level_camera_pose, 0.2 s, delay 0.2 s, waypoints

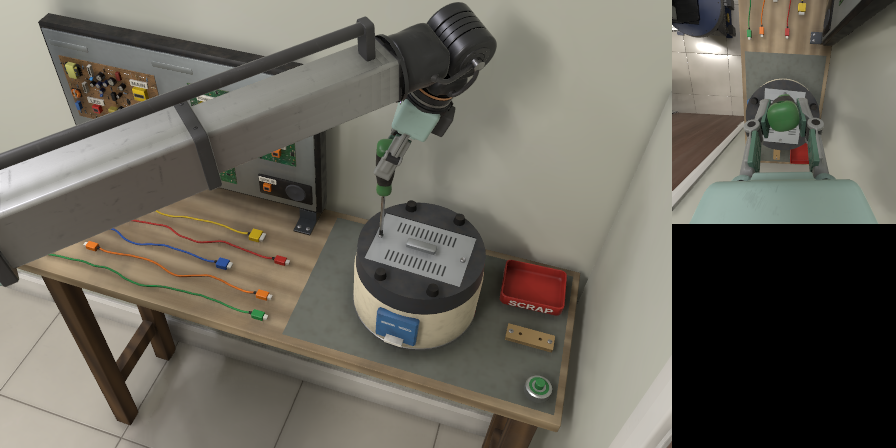R 76 671 751, -33 94 9, 24 0 97, 32. Base. Camera 986, 0 73 68, 100 0 0
R519668438467594509524500597032 B500500500

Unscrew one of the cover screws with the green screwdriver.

R519669438465594499497500600000
